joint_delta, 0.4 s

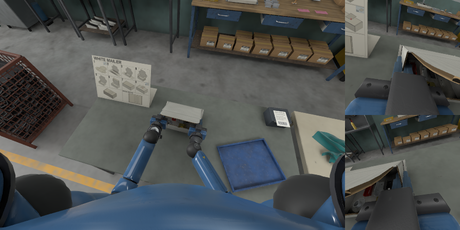R joints -25 -15 100 -68 -43 78, 516 -165 101, 91 -27 -31, -29 -96 -2, 7. L joints -19 -6 92 -12 -15 14, 579 53 102, 91 -26 -32, -27 -96 2, 7. Torso joints 729. Base. Head 0 58. Camera 99 0 841, 53 0 -85, 0 -100 0

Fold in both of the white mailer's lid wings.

R501501501509498491525 L500500501505494497525
